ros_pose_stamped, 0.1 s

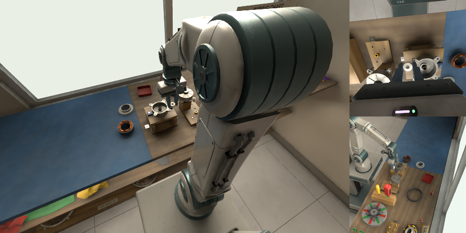R 404 -52 142, 0 0 -100, 0 100 0, 24. Camera -6 119 576, 59 -26 -76, -41 -91 0
pose: {position: {x: 0.4041, y: -0.0521, z: 0.1418}, orientation: {x: 0.001, y: -1.000, z: 0.001, w: 0.002}}
gripper: {position: 0.0239}

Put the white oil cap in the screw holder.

pose: {position: {x: 0.3781, y: -0.0990, z: 0.1279}, orientation: {x: 0.001, y: -1.000, z: 0.003, w: 0.002}}
gripper: {position: 0.0000}
